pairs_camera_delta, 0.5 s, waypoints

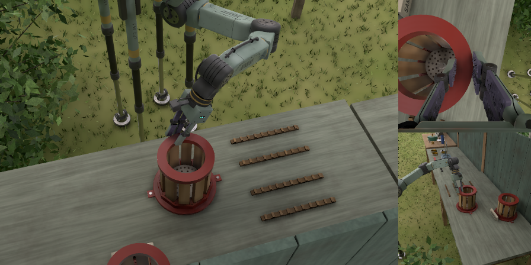R -64 8 1294, -44 67 59, -47 -74 49, 26. Base. Camera 2058, 5 -57 -82

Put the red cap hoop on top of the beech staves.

position x=+0 y=+8 z=+11 rotation rx=-0.3 ry=-0.1 rz=-0.2 grip=-25 | base forward=+0 left=+0 turn_left=+0.0
